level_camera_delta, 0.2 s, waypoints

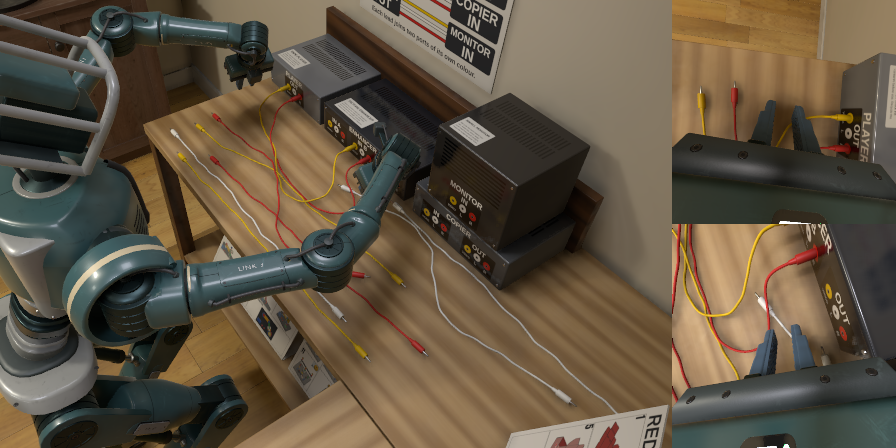R 89 940 987, -24 86 45, 88 -1 47, 20. L -220 894 1322, -23 87 45, 88 -1 47, 23. Base. Camera 993, 1 73 68, 100 -2 0

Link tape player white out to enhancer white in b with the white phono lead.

R496521506499501501498 L500500500 B500500500
